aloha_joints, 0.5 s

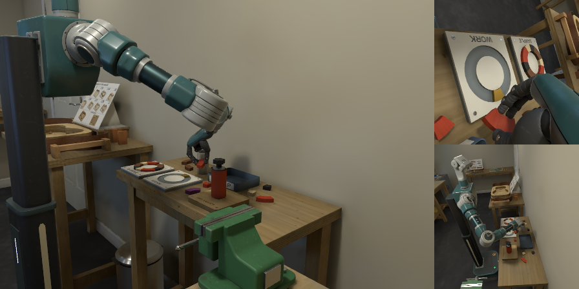R joints 38 53 -56 98 91 -67 -94, 463 -157 86, 29 4 -96, -47 88 -10, 21, tips 15 28 125, 23 63 125, 6 65 125, -10 43 56, -22 42 51. Torso joints 876. Camera -436 -1062 432, 72 66 -22, 68 -74 1
[0.670, 0.924, -0.979, 1.712, 1.594, -1.172, -1.647, 0.22, 0.015, 0.028, 0.125, 0.023, 0.063, 0.125, 0.006, 0.065, 0.125, -0.010, 0.043, 0.056, -0.022, 0.042, 0.051, 0.876]

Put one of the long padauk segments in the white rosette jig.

[0.994, 0.518, -1.340, 1.467, 1.526, -1.768, -2.225, 0.06, 0.016, 0.039, 0.122, 0.023, 0.057, 0.124, 0.006, 0.059, 0.123, -0.010, 0.043, 0.055, -0.021, 0.042, 0.051, 0.876]
